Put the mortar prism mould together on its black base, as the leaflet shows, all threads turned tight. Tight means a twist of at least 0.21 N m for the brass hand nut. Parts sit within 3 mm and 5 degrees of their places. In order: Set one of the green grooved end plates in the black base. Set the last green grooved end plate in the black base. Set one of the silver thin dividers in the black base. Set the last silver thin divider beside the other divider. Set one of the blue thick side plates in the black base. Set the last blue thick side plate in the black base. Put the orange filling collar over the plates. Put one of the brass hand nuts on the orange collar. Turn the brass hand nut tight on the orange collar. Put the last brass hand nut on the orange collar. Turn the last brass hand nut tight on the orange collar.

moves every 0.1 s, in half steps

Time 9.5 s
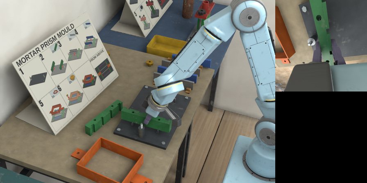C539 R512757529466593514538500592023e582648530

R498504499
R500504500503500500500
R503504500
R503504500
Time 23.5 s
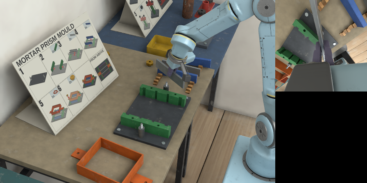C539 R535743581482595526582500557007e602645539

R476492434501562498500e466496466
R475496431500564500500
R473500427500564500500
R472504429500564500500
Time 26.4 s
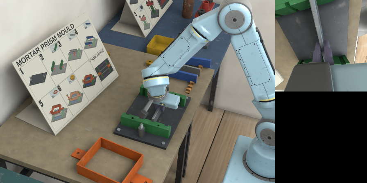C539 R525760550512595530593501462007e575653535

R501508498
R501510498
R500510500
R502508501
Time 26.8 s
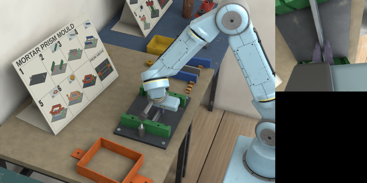C539 R525762550512595530593501462007e573654535

R500508500
R501508498
hold
hold
R500502500500500500512
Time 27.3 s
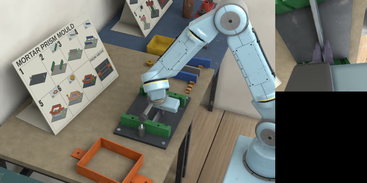C539 R525763550512595531593501462007e572655536

R499500502
R499498502
hold
hold
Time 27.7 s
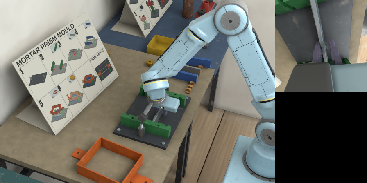C539 R524763550512595531593501462019e572655536

hold
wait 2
R493486495
R487468494
R492452494502496501500
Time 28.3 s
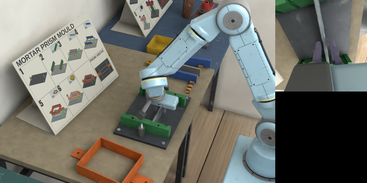C539 R523760549512595531593501462019e573653534

R500448503502488501500
R517458534500470500500
R532472572498452499500e562480512
R544486593500442500500e565484522
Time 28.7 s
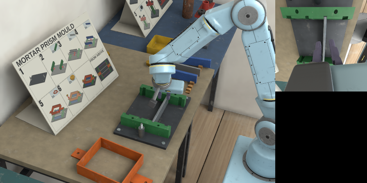C539 R528750559502594533599501489019e584649533

R549494601500438500503
R547496600500438500500
R545498596502440501500
R542500586502446501500
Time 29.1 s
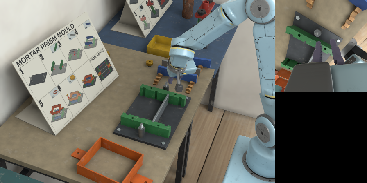C539 R537750579489594531595501530022e597647540

R538500578500450500500
R536500577500452500500
R539500577502452501500e564520562
R538500578502452501503e572528571
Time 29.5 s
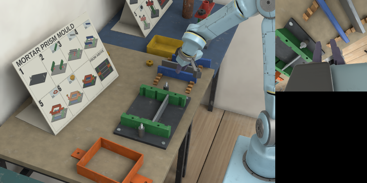C539 R546750598477594524574501567022e609649551

R539502579502450501500e578538577
R540506582500448500500
R538510578500452500500
R524512559502464501500
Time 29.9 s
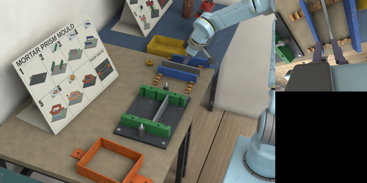C539 R554751615470594514546501589025e626660568

R513512536502476501500
R506512519500488500500
R500508507500496500500
R499504502
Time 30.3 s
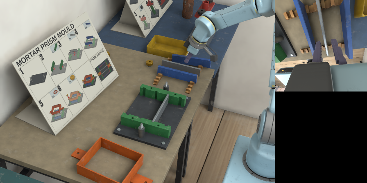C539 R555753619468594512538501592025e630665574

hold
hold
hold
R493522503501498498500
R485542507502498497497
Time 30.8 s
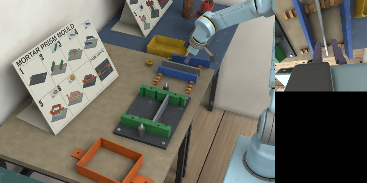C539 R554755619469594512538501593025e629666575

R483548507
R487538505
R492528504
R495516504502500501493
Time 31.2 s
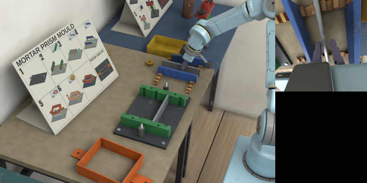C539 R551764621469594513538500593022e624669580

R498508503
R499504504500500500484
hold
R502500501
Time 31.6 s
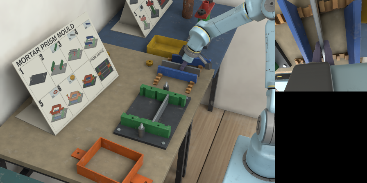C539 R551765621469594513538500593007e623670580

hold
hold
R502482501
R500462500e512488486
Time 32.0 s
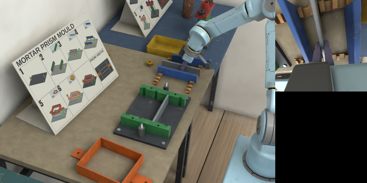C539 R551764621469594513538500593007e624670580

R496440495500504500500e510476475
R490428486500510500500e502464462
R475430460502530501500e471444438
R458448431500548500500
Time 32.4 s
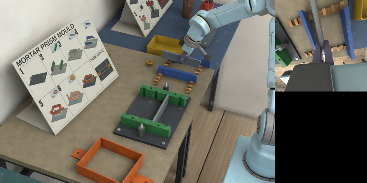C539 R550752619470594515544500590007e623662571

R448464414501556498500
R449476412501558498500
R451484416500558500500
R450486415500558500500e436478435
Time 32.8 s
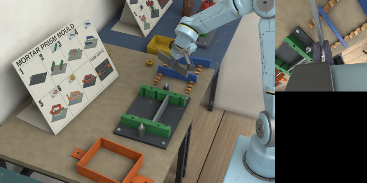C539 R538745598481594527581499558007e605650551

R451488414500558500500
R451490411500560500500
R445490405500562500500
R445492405500564500500
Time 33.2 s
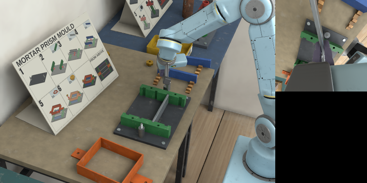C539 R527743579495594533599499517007e592648540

R446500403500564500500
R447514406500562500500e433522491
R455526419500554500500
R471536445500536500500
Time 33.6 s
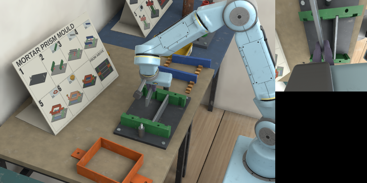C539 R517745560509594532597499474007e577652537

R486534471500518500500
R494524488500508500500
R498512496
R500504500
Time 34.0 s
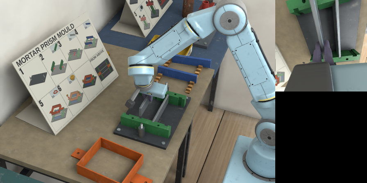C539 R514751554513594531592499462007e572655537

hold
hold
hold
R500500500
R500502500502500501500
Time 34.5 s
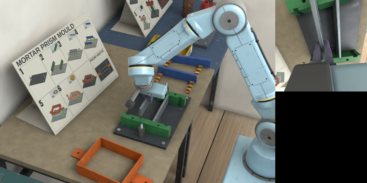C539 R513752555513594531592500462007e571656537

R500506500
R501508498
R501508498
R500508500
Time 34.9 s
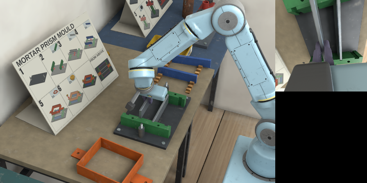C539 R514754554513594531592500462007e571656537

R500510500
R500510500
R501508498
R501508498
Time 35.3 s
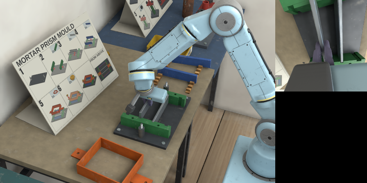C539 R514757554513594531592500462007e569657538

R500508500
R500508500499500502500
R500508500
R500510500
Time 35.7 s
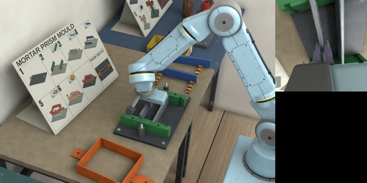C539 R514759555512594531592501462007e568658539

R500510500
R501508498
R501508498
R500510500
